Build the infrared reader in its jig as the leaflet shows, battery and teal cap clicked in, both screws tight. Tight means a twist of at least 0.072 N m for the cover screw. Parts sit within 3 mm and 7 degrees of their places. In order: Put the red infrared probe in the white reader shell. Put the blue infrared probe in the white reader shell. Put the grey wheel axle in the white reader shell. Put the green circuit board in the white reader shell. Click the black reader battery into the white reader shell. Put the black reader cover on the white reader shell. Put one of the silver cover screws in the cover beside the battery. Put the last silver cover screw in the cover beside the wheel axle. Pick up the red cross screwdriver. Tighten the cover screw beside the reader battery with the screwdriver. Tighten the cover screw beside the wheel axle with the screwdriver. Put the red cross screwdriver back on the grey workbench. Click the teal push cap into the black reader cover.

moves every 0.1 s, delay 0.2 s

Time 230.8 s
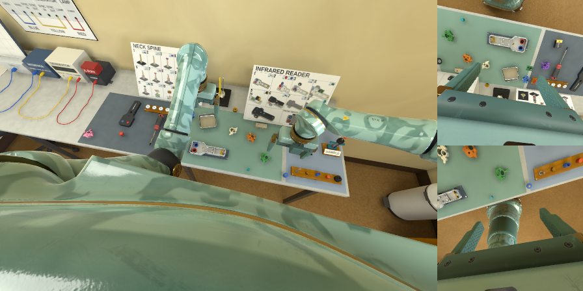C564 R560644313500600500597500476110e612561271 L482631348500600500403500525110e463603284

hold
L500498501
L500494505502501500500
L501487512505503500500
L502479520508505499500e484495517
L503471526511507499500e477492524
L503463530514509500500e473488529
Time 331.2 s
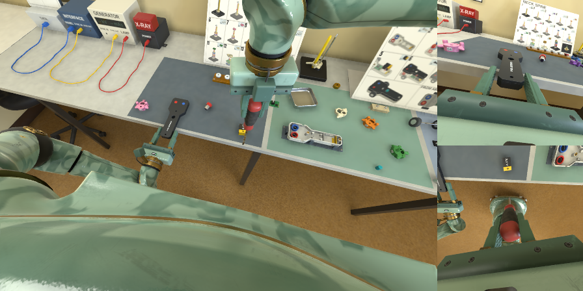C564 R518582310501600497600499501029e585518288 L450643335525502597597501475060e393584287

L500499498
L497498489
L495495478e494498494
L495487475499503500500
L499476478498506501500
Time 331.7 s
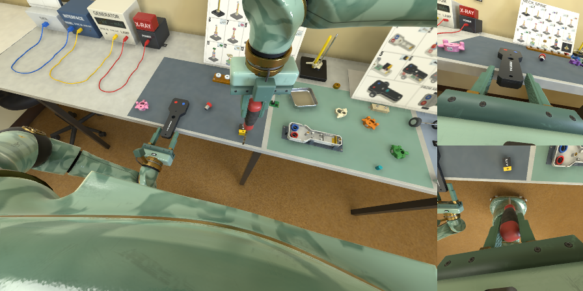C564 R518582310501600497600499501029e585518288 L450643333525503597597501475060e392584287

L505460485495510502500
L511448490493514503490
L520443491493520502500
L531446489495525501500e471451488
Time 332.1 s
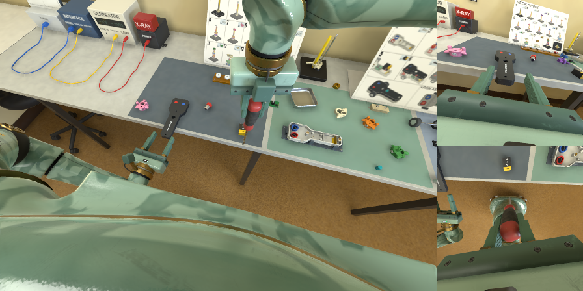C564 R518582310501600497600499501029e585519288 L449633324532507594595501468060e385575286

L543453487498531500500e478462486
L551461486501535498500
L556466485502538497500
L556470483502538497500
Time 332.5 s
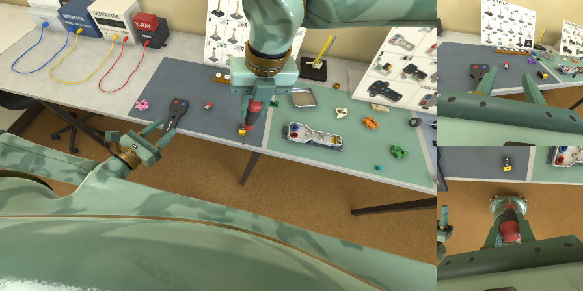C564 R518582310501600497600499501029e585518288 L461611320561515578579499438050e373555283

L555471482502538498500
L553473483502536498500e521492534
L545477486502531498500
L535482489502525499500
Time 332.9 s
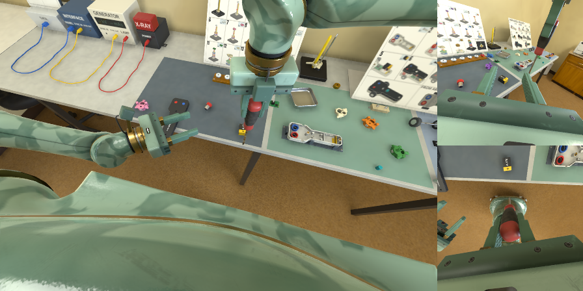C564 R518582310501600497600499501029e585518288 L484598313593509537537498407050e374550288

L520490493501515500500
L508496497
hold
hold
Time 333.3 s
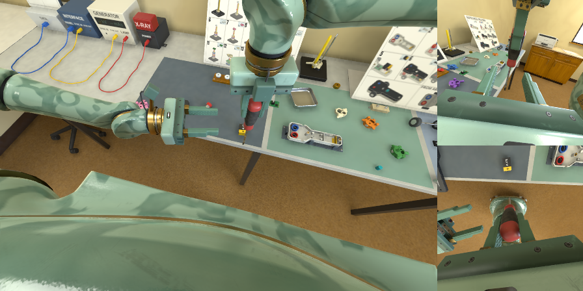C564 R518582310501600497600499501029e585518288 L499590309600507502502500400050e384546301

hold
B502497500
B506492500
B510486500
